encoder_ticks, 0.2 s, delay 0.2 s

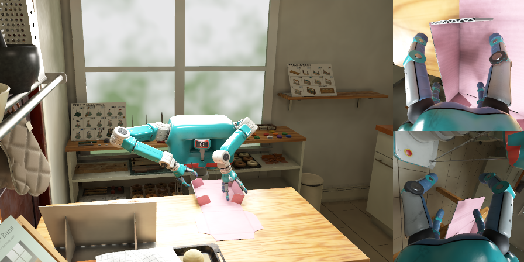R joints 85 72 -99 137 119 -30 -15, 260 -113 15, -28 67 -68, 46 72 52, 96, tips 0 -55 123, 54 0 123, 0 55 123, -54 0 123. L joints 116 16 -118 59 -60 83 7, 548 91 48, 1 38 -93, 69 -67 -27, 126, tips 0 72 124, 73 0 123, 0 -73 123, -72 0 123. Torso joints 305. Base. Camera 2333 -435 891, -95 17 -27, 17 99 2
3017,2872,923,3607,3398,1712,1874,96,0,-55,123,54,0,123,0,55,123,-54,0,123,3369,2225,708,2716,1360,2987,2133,126,0,72,124,73,0,123,0,-73,123,-72,0,123,305,0,0,2048

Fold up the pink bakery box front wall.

3016,2871,924,3603,3401,1708,1873,97,0,-55,123,55,0,123,0,55,123,-54,0,123,3340,2209,701,2701,1348,2968,2137,126,0,72,123,73,0,123,0,-73,123,-72,0,123,305,0,0,2048
